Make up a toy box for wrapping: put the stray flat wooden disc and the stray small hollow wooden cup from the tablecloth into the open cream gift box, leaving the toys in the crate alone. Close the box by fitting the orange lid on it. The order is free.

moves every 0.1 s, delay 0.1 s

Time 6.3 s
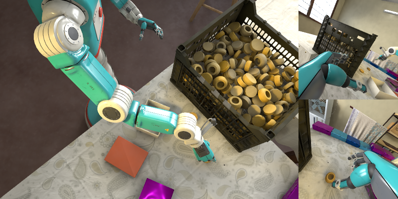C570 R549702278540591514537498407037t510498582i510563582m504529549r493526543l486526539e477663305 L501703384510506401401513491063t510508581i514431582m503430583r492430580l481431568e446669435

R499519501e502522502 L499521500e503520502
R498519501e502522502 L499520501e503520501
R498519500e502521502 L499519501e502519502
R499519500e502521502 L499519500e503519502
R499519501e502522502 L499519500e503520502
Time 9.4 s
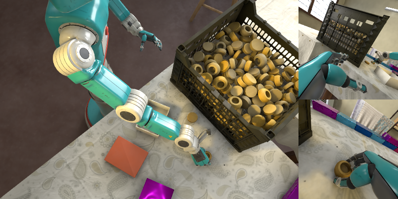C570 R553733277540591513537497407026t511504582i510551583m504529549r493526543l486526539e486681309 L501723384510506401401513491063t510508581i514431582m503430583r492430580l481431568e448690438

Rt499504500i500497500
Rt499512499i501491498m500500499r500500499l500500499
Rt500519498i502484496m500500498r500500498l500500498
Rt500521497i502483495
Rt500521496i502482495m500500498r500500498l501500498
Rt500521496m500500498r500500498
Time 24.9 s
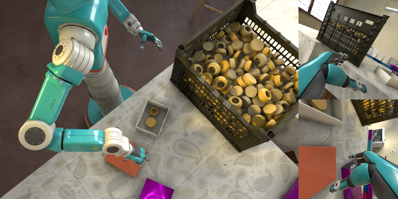C570 R489719273490593465599512502047t510492581i510569582m504529549r493526544l486526539e425667286 L501723384510506401401513491063t510508581i514431582m503430583r492430580l481431568e448690438

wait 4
R500499502
hold
hold
hold
R499507500
R498515500
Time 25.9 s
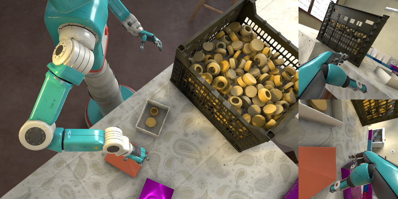C570 R490719273490593466599511502047t510492581i510569582m504529549r493526544l486526539e425667286 L501723384510506401401513491063t510508581i514431582m503430583r492430580l481431568e448690438

R498518501
R499518501
R499517501
R499516501
R496511502
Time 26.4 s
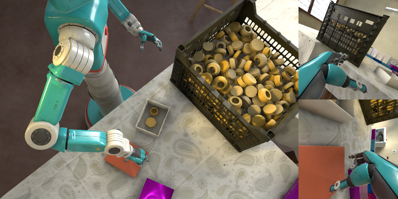C570 R489728273490593466599512502047t510492581i510569582m504529549r493526544l486526539e427671287 L501723384510506401401513491063t510508581i514431582m503430583r492430580l481431568e448690438

R493507504
R493503504500502500500
R494501502500504500500
R494500501500506500500
R492500501500508500500t503500500
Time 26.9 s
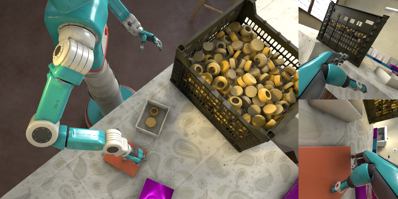C570 R487731274489593466599511498047t508492581i510570582m504529549r493526544l486526539e425674290 L501723384510506401401513491063t510508581i514431582m503430583r492430580l481431568e448690438

R491500502500510500500
R490500503500512499500t504501501
R490500503500513499500t504501501
R490500504500512500500t504502501
R490500504500512500500t505502501
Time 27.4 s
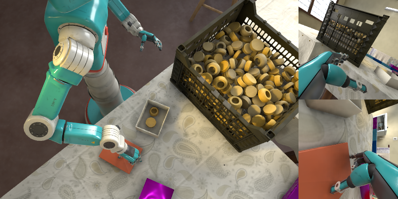C570 R483731275483593468598511481047t508492581i510569582m504529549r493526544l486526539e422678295 L501723384510506401401513491063t510508581i514431582m503430583r492430580l481431568e448690438

R491500504500513500500
R491500504500513500500t504502501
R491500505500512499500
R491500506500512499500
R491500506499513500500
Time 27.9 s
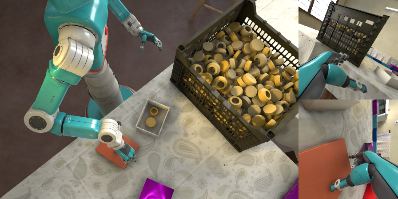C570 R478731278476593474590511458046t510493582i510569582m504529549r493526544l486526539e419683304 L501723384510506401401513491063t510508581i514431582m503430583r492430580l481431568e448690438

R491500506499513500500
R492501506500512500500
R492501507500512500500t504499500
R492500508500513499500
R492500507500513499500
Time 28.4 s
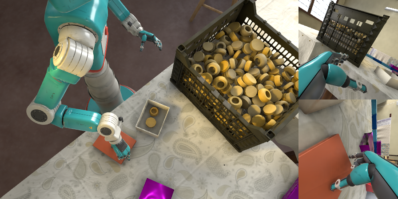C570 R474731281470593479579511440045t510494582i510569582m504529549r493526544l486526539e418686309 L501723384510506401401513491063t510508581i514431582m503430583r492430580l481431568e448690438

R493501507500512500500t503500500
R493501508500512500500
R494501509500513500500t505499500
R494501509500513499500
R494501508499512499500e502505509
